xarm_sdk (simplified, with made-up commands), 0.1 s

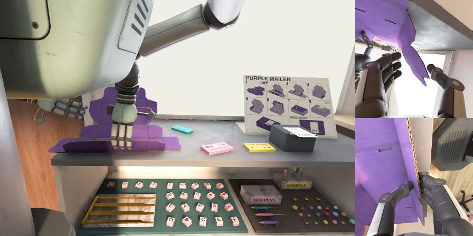R 441 -13 756, -1 10 -99, -100 -1 1, 0, tips 0 -8 144, 23 4 146, 0 6 147, -23 9 147. L 606 195 826, 31 -86 -41, 91 39 -14, 56, tips 0 38 144, 23 -35 147, 0 -35 146, -23 -35 146. Base. Camera -163 -166 1029, 96 -4 -28, -4 -100 4
right.set_servo_cartesian([440.9, -12.9, 756.3, 179.5, 5.7, -89.7])
right.set_gripper_position(0)
right.move_thumb(0.0, -8.2, 144.1)
right.move_index(23.0, 3.9, 146.4)
right.move_middle(0.0, 6.3, 147.0)
right.move_ring(-23.0, 9.4, 146.6)
left.set_servo_cartesian([605.8, 195.4, 826.5, -161.2, 64.5, 130.2])
left.set_gripper_position(375)
left.move_thumb(0.0, 38.2, 144.5)
left.move_index(23.0, -35.0, 146.6)
left.move_middle(0.0, -35.2, 146.3)
left.move_ring(-23.0, -35.0, 146.5)
base.move(0.0, 0.0, 0.0)

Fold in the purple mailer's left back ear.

right.set_servo_cartesian([442.2, -14.5, 752.3, 175.5, 5.6, -90.1])
right.set_gripper_position(2)
right.move_thumb(0.0, 15.3, 130.5)
right.move_index(23.0, -9.9, 139.6)
right.move_middle(0.0, -9.9, 139.1)
right.move_ring(-23.0, -8.7, 138.5)
left.set_servo_cartesian([595.8, 201.5, 815.9, -180.4, 52.8, 105.7])
left.set_gripper_position(390)
left.move_thumb(0.0, 38.5, 144.5)
left.move_index(23.0, -36.5, 146.6)
left.move_middle(0.0, -36.6, 146.2)
left.move_ring(-23.0, -36.4, 146.4)
base.move(-0.1, -0.2, 0.0)
